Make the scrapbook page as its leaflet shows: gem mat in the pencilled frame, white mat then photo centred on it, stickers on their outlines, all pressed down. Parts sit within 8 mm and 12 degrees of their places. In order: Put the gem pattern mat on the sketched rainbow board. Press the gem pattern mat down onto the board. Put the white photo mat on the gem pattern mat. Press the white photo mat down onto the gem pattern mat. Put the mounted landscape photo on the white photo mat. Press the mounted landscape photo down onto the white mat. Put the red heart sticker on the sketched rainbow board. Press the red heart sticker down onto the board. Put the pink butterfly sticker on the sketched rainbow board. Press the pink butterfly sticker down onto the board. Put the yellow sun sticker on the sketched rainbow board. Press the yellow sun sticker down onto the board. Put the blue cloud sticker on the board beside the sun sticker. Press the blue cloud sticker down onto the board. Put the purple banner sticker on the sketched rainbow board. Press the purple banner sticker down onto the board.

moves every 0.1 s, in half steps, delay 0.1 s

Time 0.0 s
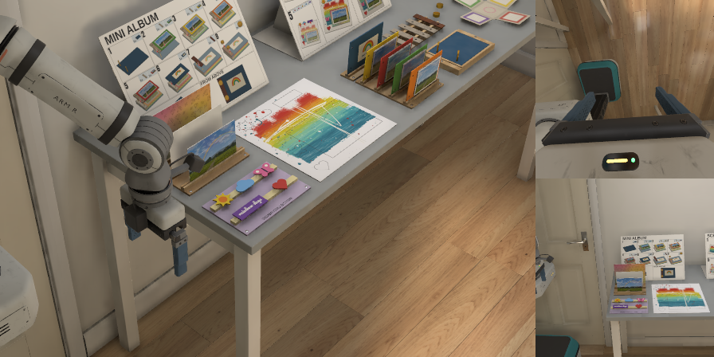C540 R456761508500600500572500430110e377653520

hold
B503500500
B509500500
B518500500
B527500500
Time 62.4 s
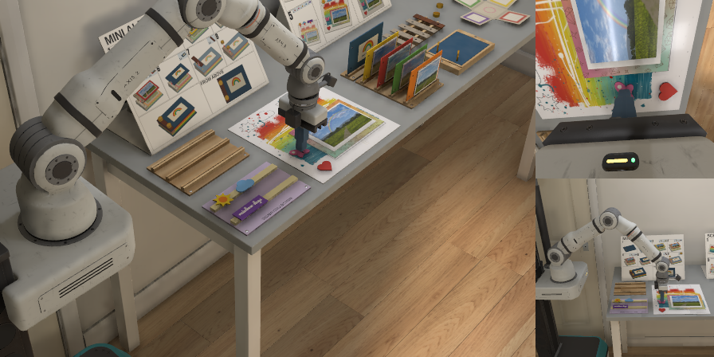C540 R523819655500600500575500433000e468697614

R500512500
R500514500
R500516500
hold
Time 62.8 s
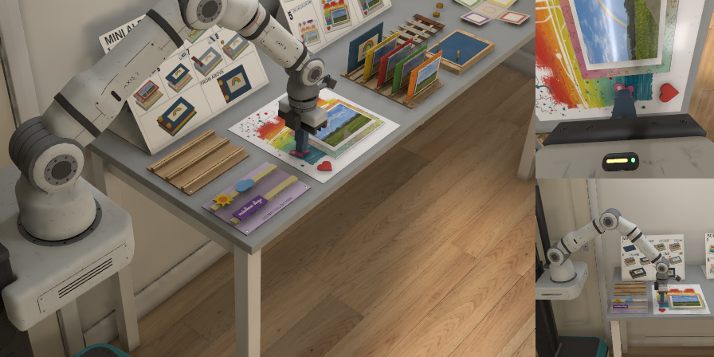C540 R523820655501600500575500433000e468697614

hold
R498506499
R498494499
R498478499
R495462493500500500510
R474462471
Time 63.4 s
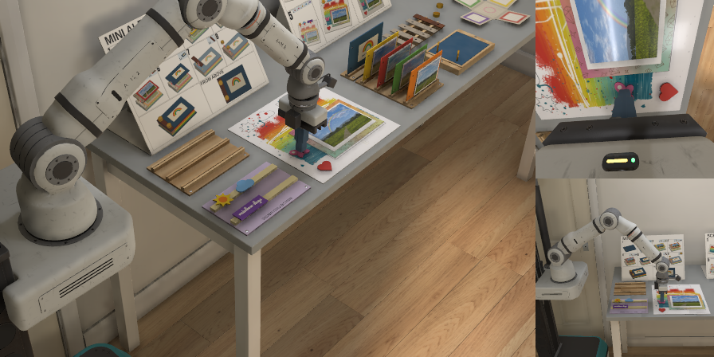C540 R523817655500600500575500434000e466694613

R452470449500500500519
R435478433
R430486426500500500515
R429492424
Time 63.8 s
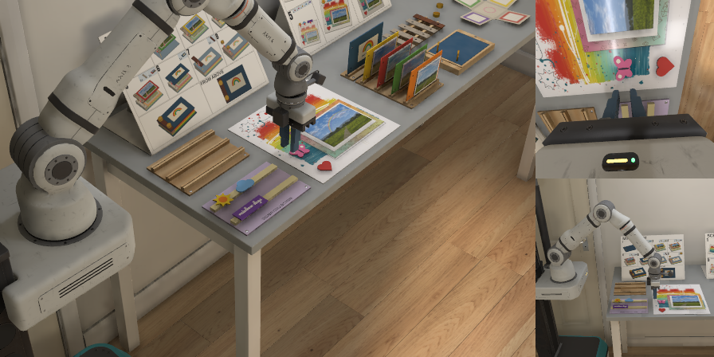C540 R512811643501600500575500434023e459682605

R429492424499502502513
R428490425
R428492425499500502512
R428492425
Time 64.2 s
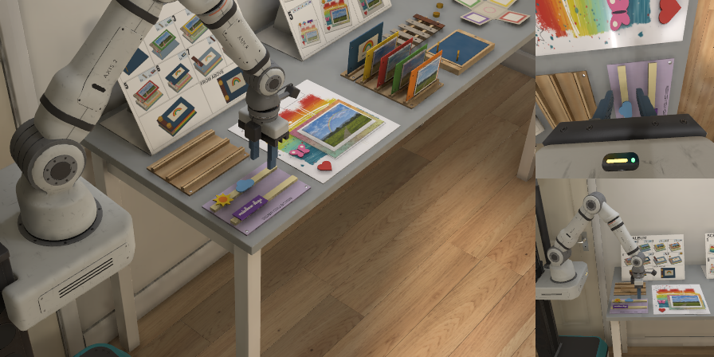C540 R496809627500600500574500433045e451672597

R430492426500500500509
R436498432
R445504441
R465516462
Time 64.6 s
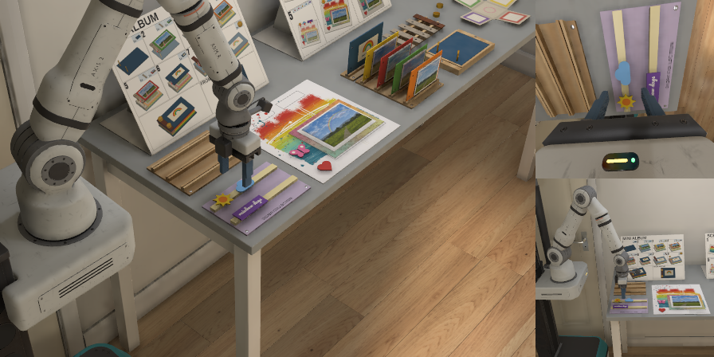C540 R482808611501600501574500433059e445665590

R484522483
R496520496
R498512499
hold
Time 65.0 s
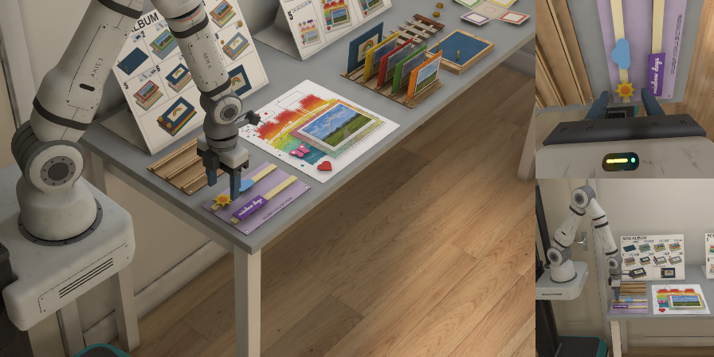C540 R479812608500600500574500433059e447667590

R500502500
hold
hold
hold
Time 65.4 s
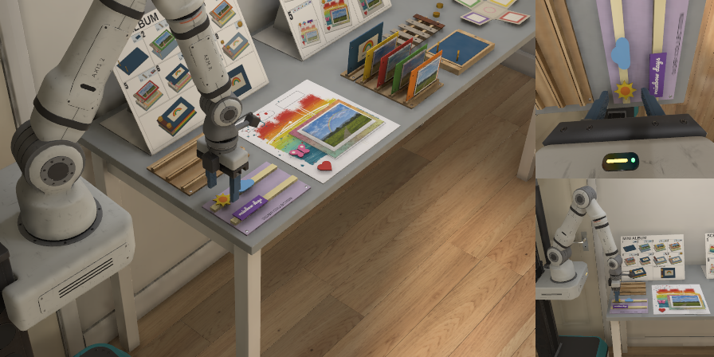C540 R479813608500600500574500433059e448667590

hold
R500512500
R500524500
R501528498
R503524499
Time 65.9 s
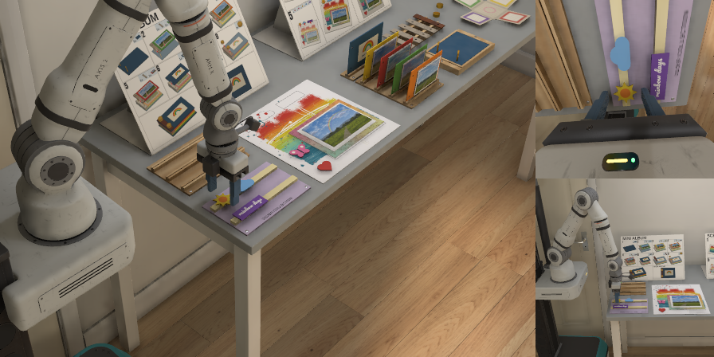C540 R479817608500600500574500433059e451670592

R501514498
R500504500
hold
R498500499500500500476
R500500500
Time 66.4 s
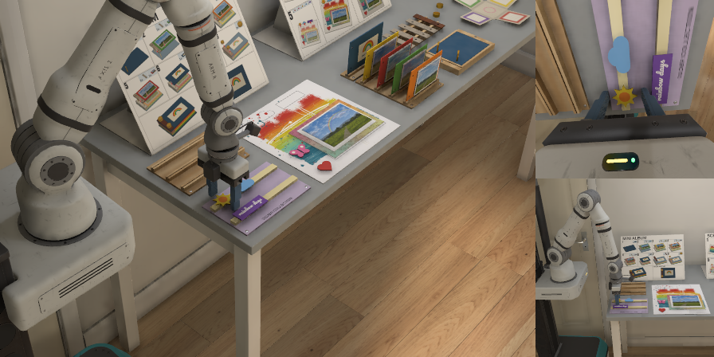C540 R479819607500600500574500433059e453671593

hold
hold
hold
hold
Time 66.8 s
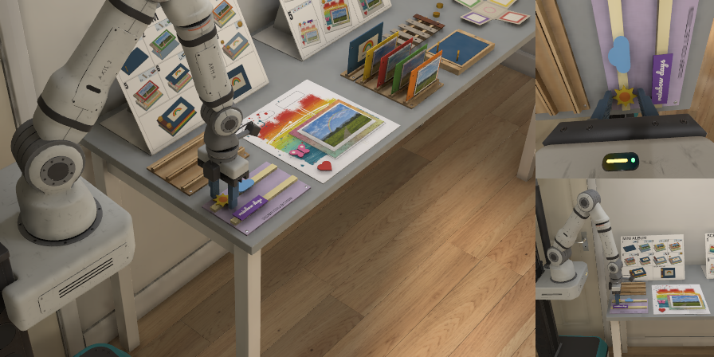C540 R479819608500600500574500433045e453671593

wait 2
R500480500
R500462509
R506460541
R516472580
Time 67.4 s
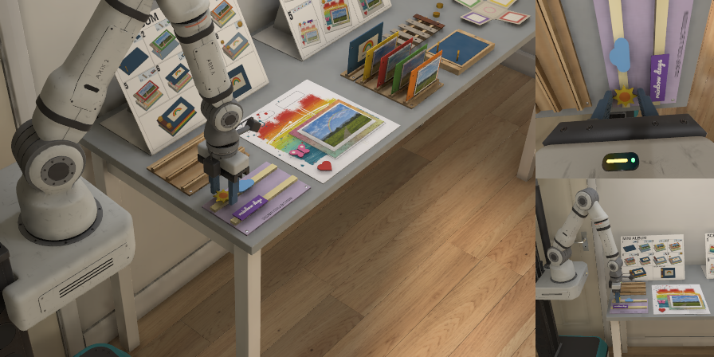C540 R479813609500600500574500433045e448668592

R519486604
R519496608
R518500610
R520500611
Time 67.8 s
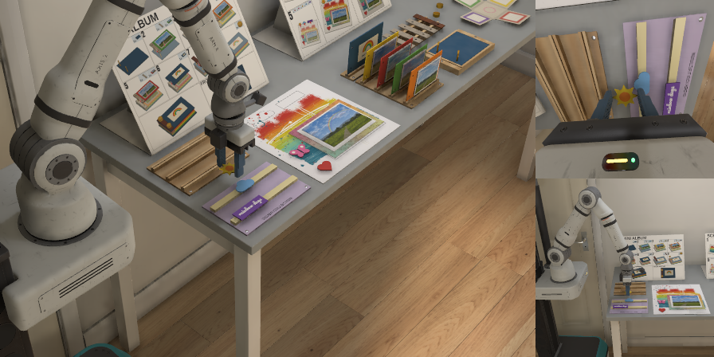C540 R483811631500600500574500433045e447672603

R520500611
R521500609
R520500611
R520500611
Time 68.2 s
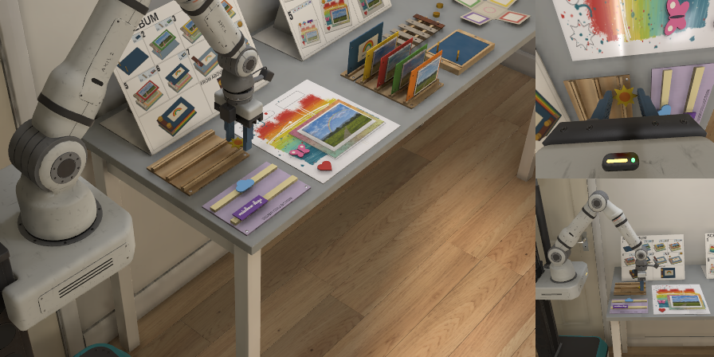C540 R487811655500600500574500433045e448679615

R519504608
R517508598
R512522569
R507534535
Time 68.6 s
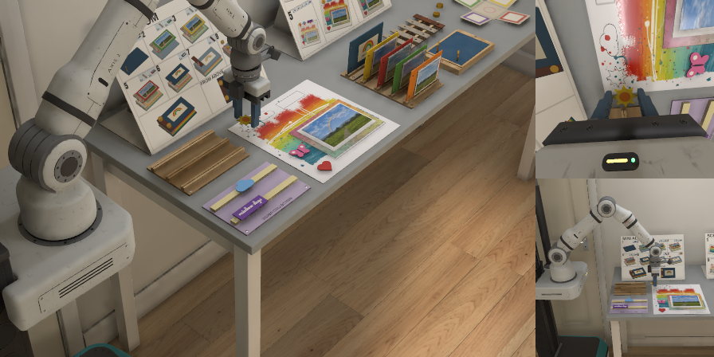C540 R491813677500600500574500433045e449689626

R504530511
R501518503
R498508499
hold
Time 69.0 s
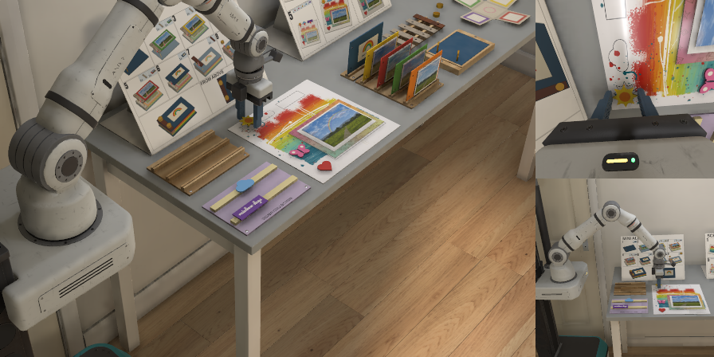C540 R491818680500600500574500433045e451693628

hold
hold
R501506498
R501512498
R502514501
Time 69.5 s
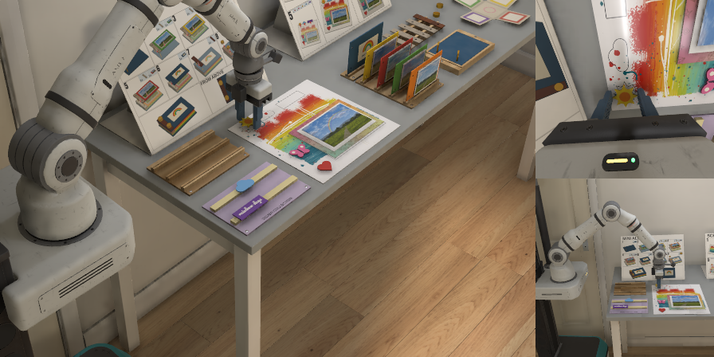C540 R491819680500600500574500433045e451693628

R500512500500500500510
R500508500
hold
hold
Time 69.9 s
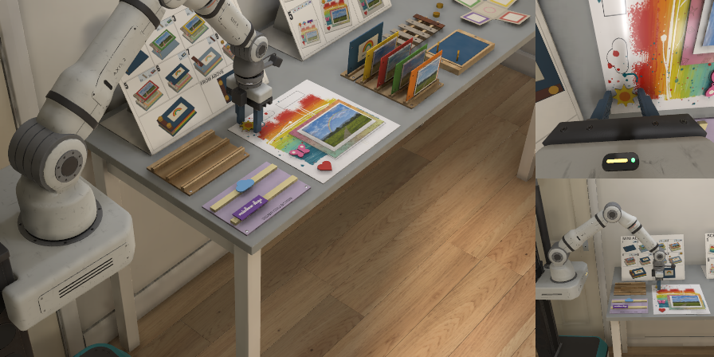C540 R491821680500600500574500433054e451694629

R501500498
R501488498
R501476498500500500460
R498476499500500500460
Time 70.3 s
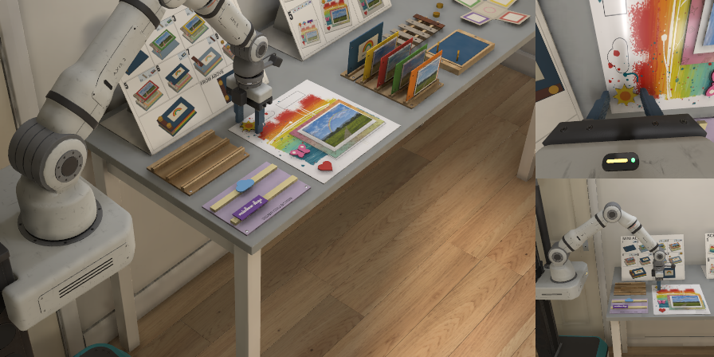C540 R491820680500600500574500433055e451693628

R498488499500500500460
hold
R500500500500500500460
R498502499500500500464
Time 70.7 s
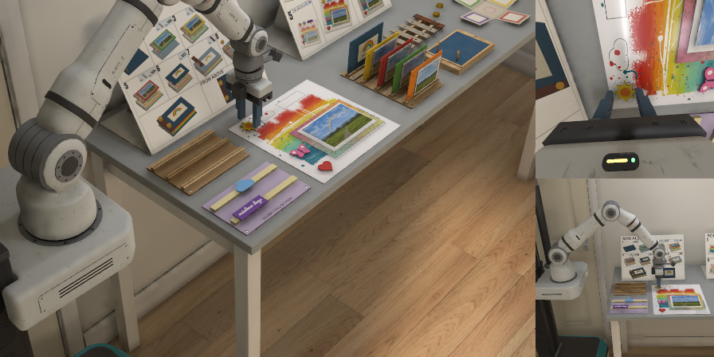C540 R491817680500600500574500433032e450692628

R498506499
R500510500
R500510500
R500510500
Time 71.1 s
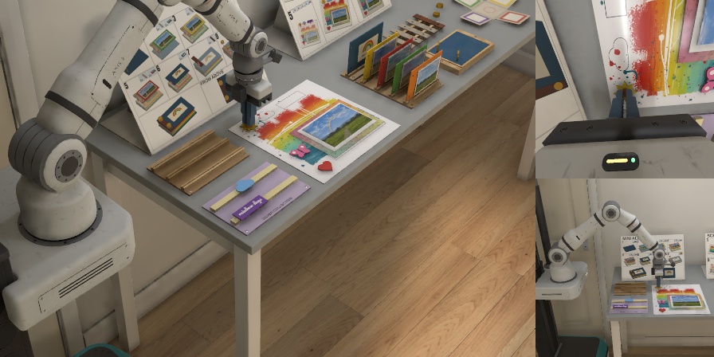C540 R491819680500600500574500433000e451693628

R500512500
R500512500
R500514500
hold
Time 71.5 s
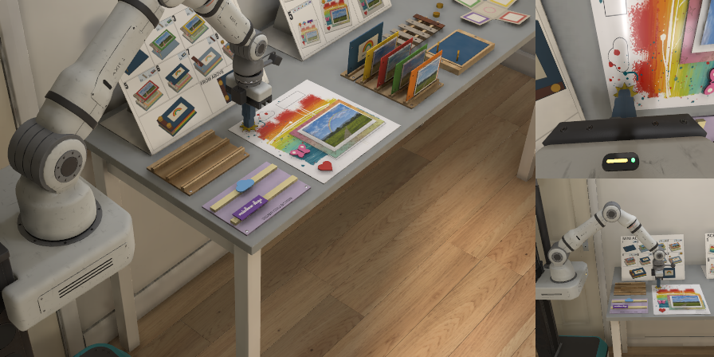C540 R491820680500600500574500433000e451694629

R500516500
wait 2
R500504500
R500494500
R501476498
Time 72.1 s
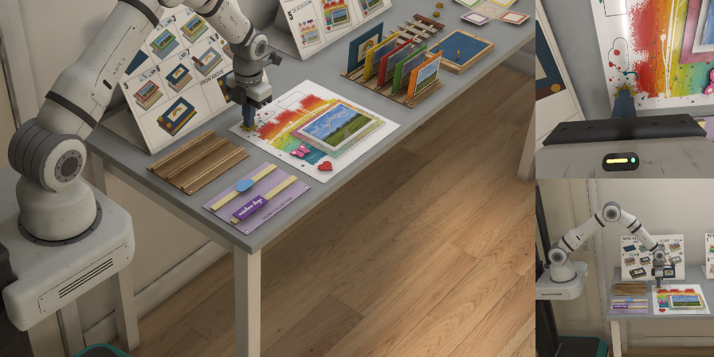C540 R491820680500600500574500433000e451693628

R498460490500500500510
R498460456
R499472419500500500518
R499480396
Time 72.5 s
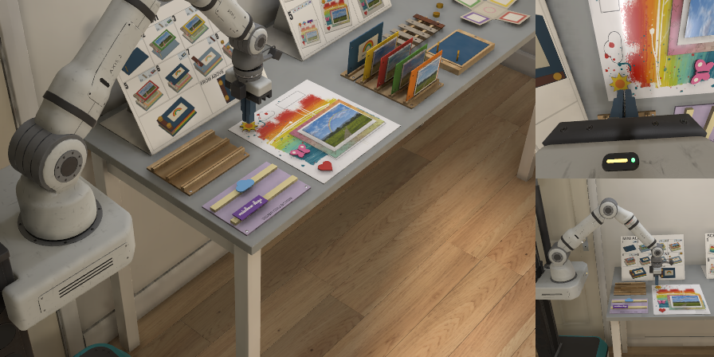C540 R491812671500600500574500433011e449685621

R497486391500500500516
R495490390
R495490390497500501510
R497490391
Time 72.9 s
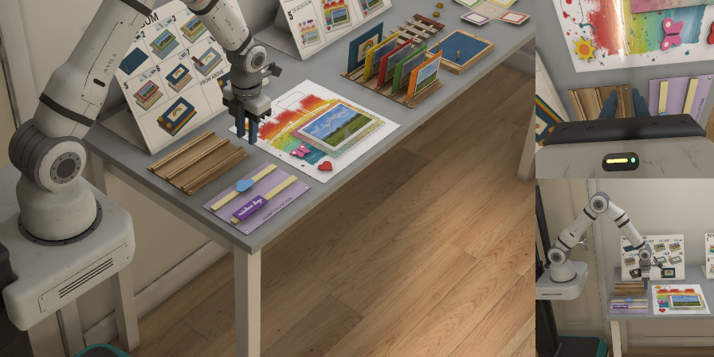C540 R490810647500600500574500433036e449676609

R497490391500500500509
R497494395
R498500407
R498512438
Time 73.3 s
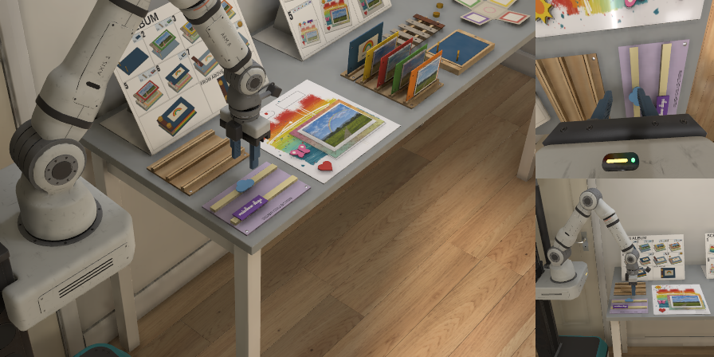C540 R490808625500600501574501433045e449670597

R498522468
R499522488
R501514498
R500506500
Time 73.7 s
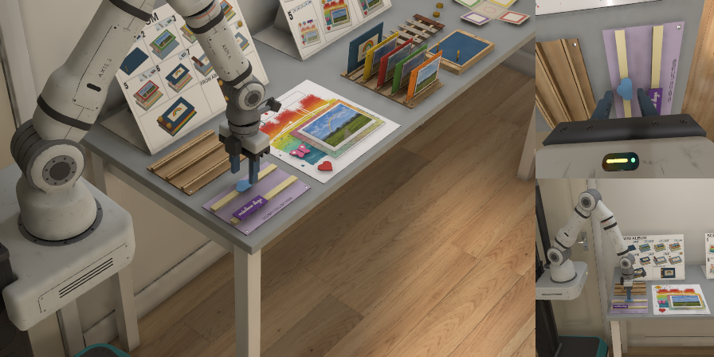C540 R490812620500600500574500433045e452671596

R500502500
hold
hold
R500512500
R500524500
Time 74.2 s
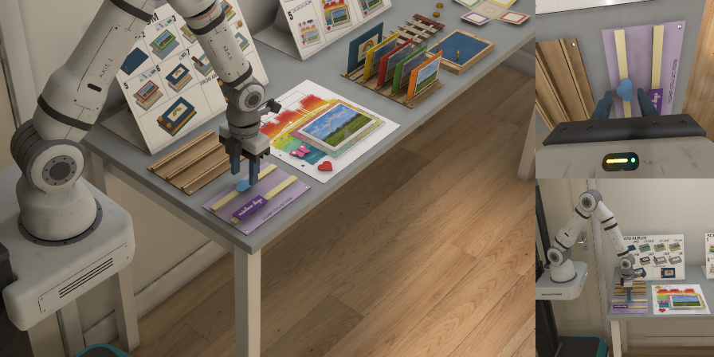C540 R490813620500600500574500433045e452672597

R500528500
R500524500
R498514499
hold
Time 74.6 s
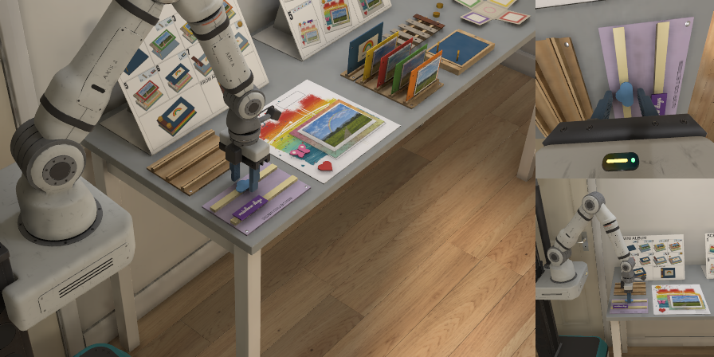C540 R490818620500600500574500433045e455675599

hold
R500500500500500500475
hold
hold
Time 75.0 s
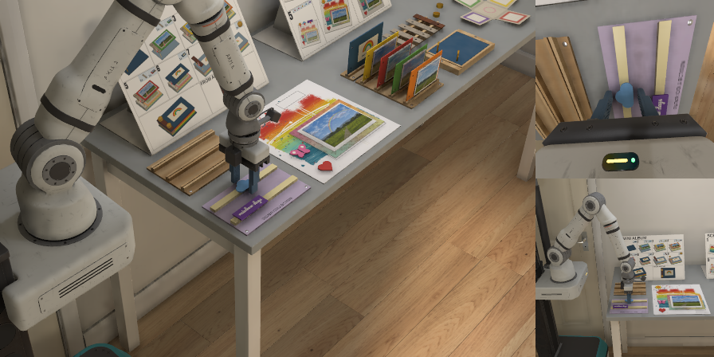C540 R490819620500600500574500433040e456675599

R500498500
hold
hold
hold
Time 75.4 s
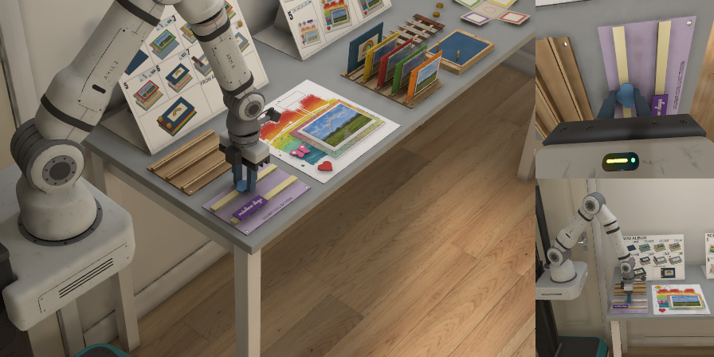C540 R490818620500600500574500433031e455675599

hold
R499480502
R500464509
R506462541
R514472579
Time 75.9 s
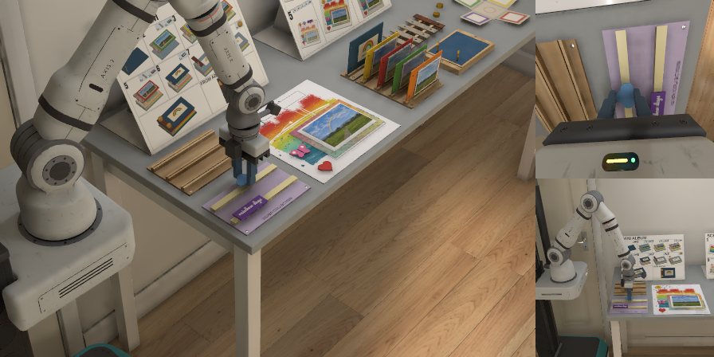C540 R490813624500600500574500433031e452673598

R519486604
R518496610
R518498610
R518500610
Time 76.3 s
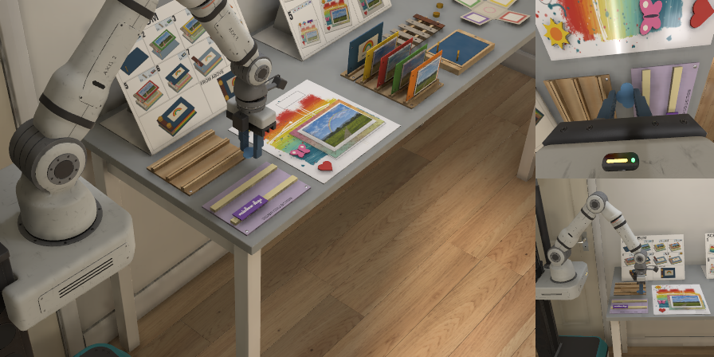C540 R494811647500600500574500433031e451678609

R518500610
R520500611
R520500611
R518500610
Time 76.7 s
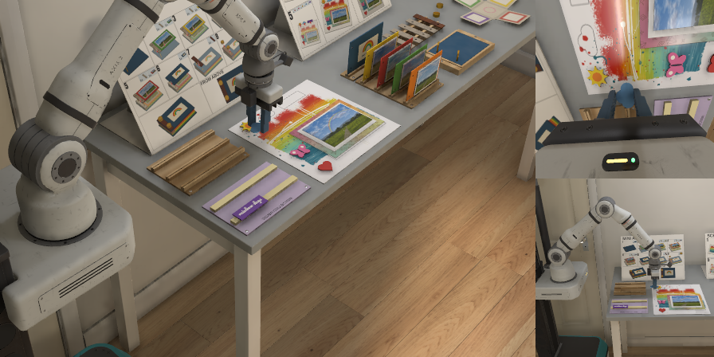C540 R498811671500600500574500433031e453688621

R517502607
R517508598
R512522569
R507534535
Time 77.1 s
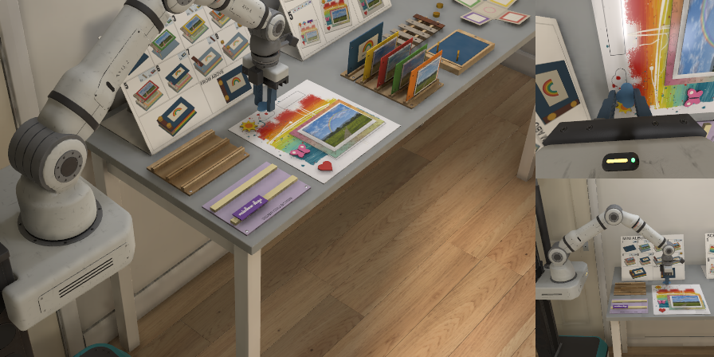C540 R501814691500600500574500433031e454700632

R504530511
R501520503
R500508500
hold
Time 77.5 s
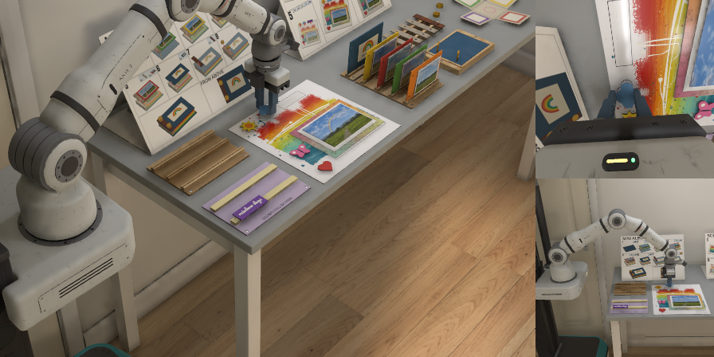C540 R502818693500600500574500433031e455704634

hold
hold
R498506499
R498512499
R498514499
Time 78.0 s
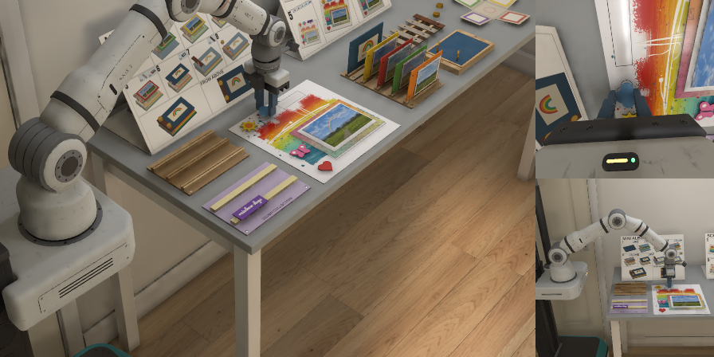C540 R501820693500600500574500433031e455705634

R498512499498500499510
R498508499498500499509
R500502500
hold
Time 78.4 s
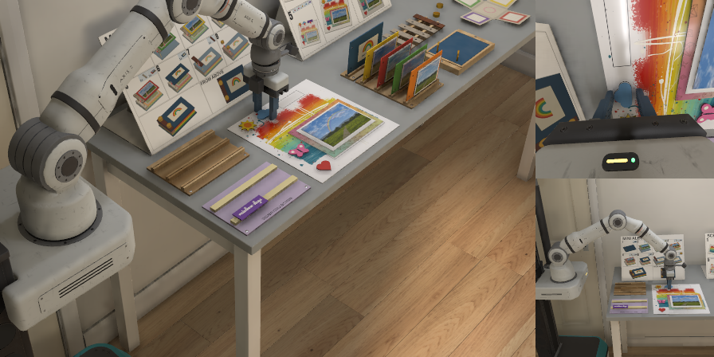C540 R501821693500600500574500433040e455706634

R500500500
R500486500
R500474500500500500460
R501476498
R501490498
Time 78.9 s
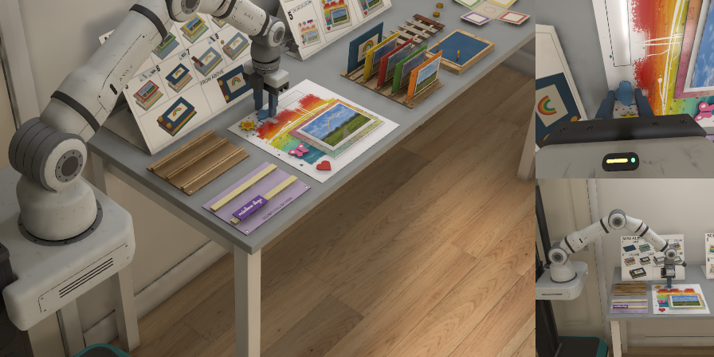C540 R501818693500600500574500433027e455703633

hold
R500504500
R500508500
R500512500
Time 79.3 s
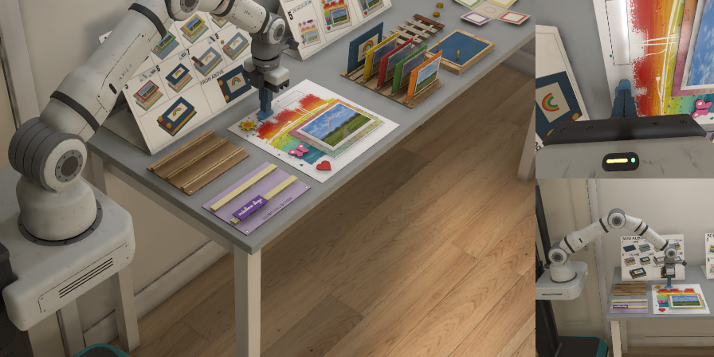C540 R501818693500600500574500433000e455704634

R500514500
R500514500
R500512500
R500514500
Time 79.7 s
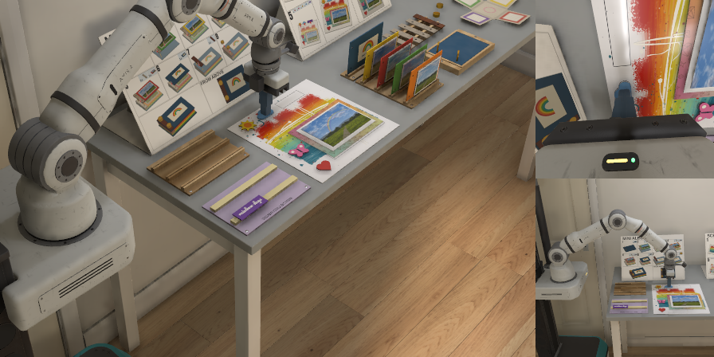C540 R501820693500600500574500433000e455705634

R500516500
hold
hold
R500506500
R500494500
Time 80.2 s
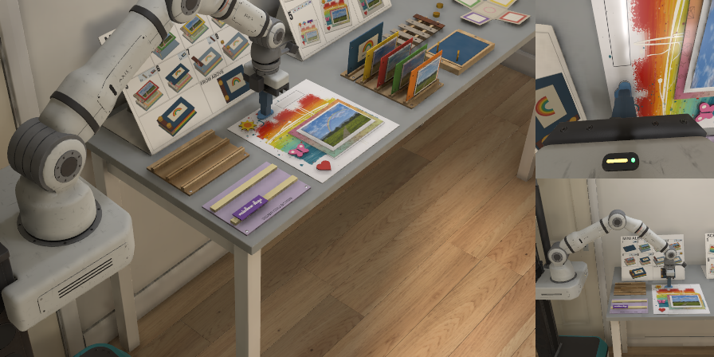C540 R501820693500600500574500433000e455705634

R500476500
R498462490500500500510
R495462457500500500507
R494472423500500500510
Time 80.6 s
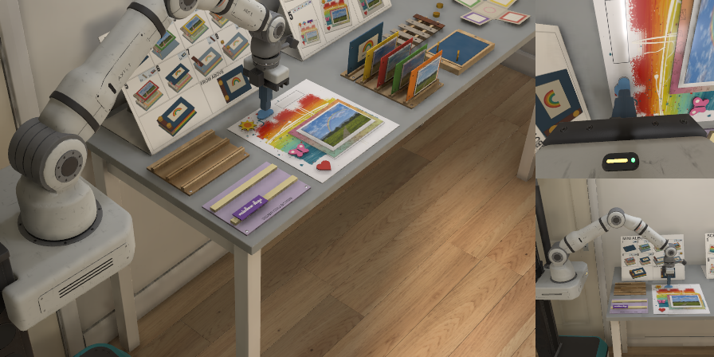C540 R501814689500600499574500433000e454699631

R492480402
R489488394500500500511
R490494392
R490494392500500500506
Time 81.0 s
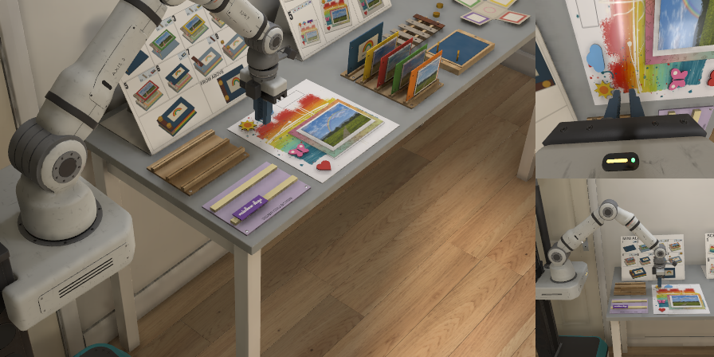C540 R499811667500600500574500433015e453686619

R489494394
R489494394500500500505
R492494393
R492492393497500501505
